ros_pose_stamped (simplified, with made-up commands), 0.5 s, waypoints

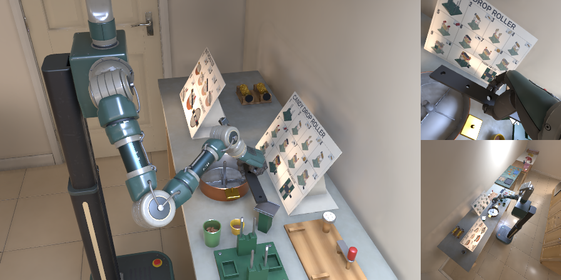R 481 -145 153, 0 14 -99, 100 -1 -1, 30, tips 15 23 124, 23 68 125, 7 69 125, -10 43 56, -22 41 51. Base. Camera 143 -1172 1048, 15 80 -58, 98 -19 0
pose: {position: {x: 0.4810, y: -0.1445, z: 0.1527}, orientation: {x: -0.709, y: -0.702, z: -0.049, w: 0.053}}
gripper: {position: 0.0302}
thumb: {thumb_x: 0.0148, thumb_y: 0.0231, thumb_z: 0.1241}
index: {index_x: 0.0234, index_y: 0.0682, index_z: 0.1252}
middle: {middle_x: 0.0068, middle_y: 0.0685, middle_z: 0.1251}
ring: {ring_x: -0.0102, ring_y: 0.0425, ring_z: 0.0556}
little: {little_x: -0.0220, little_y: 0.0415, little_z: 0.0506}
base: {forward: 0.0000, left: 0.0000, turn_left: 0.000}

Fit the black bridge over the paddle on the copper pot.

pose: {position: {x: 0.4292, y: -0.0376, z: 0.1585}, orientation: {x: -0.703, y: -0.707, z: -0.051, w: 0.049}}
gripper: {position: 0.0154}
thumb: {thumb_x: 0.0182, thumb_y: 0.0510, thumb_z: 0.1151}
index: {index_x: 0.0216, index_y: 0.0547, index_z: 0.1210}
middle: {middle_x: 0.0061, middle_y: 0.0559, middle_z: 0.1199}
ring: {ring_x: -0.0102, ring_y: 0.0432, ring_z: 0.0555}
little: {little_x: -0.0215, little_y: 0.0415, little_z: 0.0510}
base: {forward: 0.0001, left: 0.0000, turn_left: 0.000}
